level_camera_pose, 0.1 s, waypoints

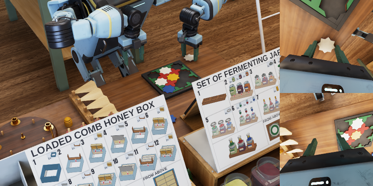R -85 1002 1519, -1 100 0, 87 1 50, 64. L 172 1113 1695, 1 100 0, -72 1 69, 59. Base. Camera 1132, -4 62 79, 100 6 0
R479750630499600500587501550064 L543778674501600500428501569059 B500500500

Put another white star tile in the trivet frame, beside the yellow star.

R479750630499600500587501549064 L540768666501600500428501569057
